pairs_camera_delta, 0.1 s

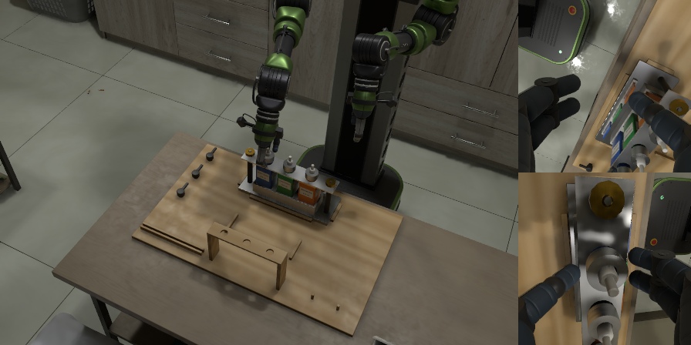R 24 -49 1595, 5 56 83, 34 -79 51, 43, tips 0 -31 145, 12 29 146, -12 29 147. L 268 -119 1544, 1 58 82, -16 81 -57, 43, tips 0 31 146, 12 -30 147, -12 -30 147. Base. Camera 1298, 1 -68 -73

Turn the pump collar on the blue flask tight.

R: position x=+0 y=-1 z=+1 rotation rx=+0.1 ry=+0.5 rz=+0.5 grip=-8 thumb thumb_x=+0 thumb_y=+4 thumb_z=+0 index index_x=+0 index_y=-4 index_z=+0 middle middle_x=+0 middle_y=-5 middle_z=+0 | L: grip=-1 thumb thumb_x=+0 thumb_y=+0 thumb_z=+0 index index_x=+0 index_y=+0 index_z=+0 middle middle_x=+0 middle_y=-1 middle_z=+0 | base forward=+0 left=+0 turn_left=+0.0
